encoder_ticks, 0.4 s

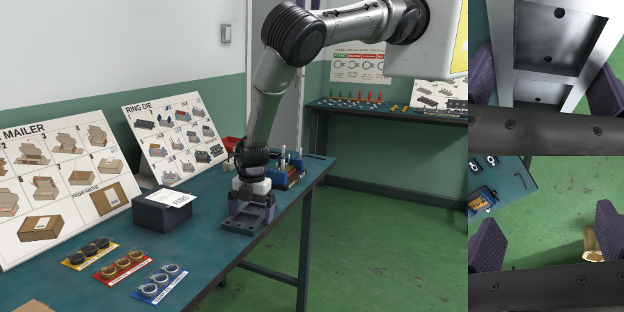R joints 123 24 -108 69 119 -98 42, 598 -170 1393, 0 0 -100, 0 -100 0, 94. L joints 23 88 -86 100 67 -30 -43, 208 566 816, 0 0 -100, -93 -36 0, 94. Torso joints 461. Base. Camera -418 1217 1271, 69 -65 -31, -68 -73 0
3451,2326,820,2831,3402,931,2522,94,2315,3046,1065,3190,2810,1711,1562,94,461,0,0,2048

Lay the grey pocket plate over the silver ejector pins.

3451,2326,820,2831,3403,931,2523,94,2315,3046,1065,3190,2807,1708,1564,80,461,0,0,2048
